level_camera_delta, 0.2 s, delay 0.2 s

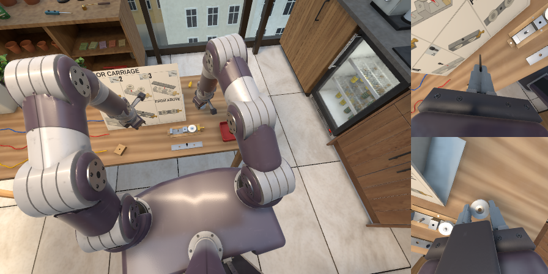R -21 748 566, -12 94 32, 75 -13 65, 42. L -302 674 411, -7 94 33, 73 28 -62, 4. Camera 826, 0 90 44, 100 0 0

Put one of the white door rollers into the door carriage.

R482493440491477511490 L500500500500500500496
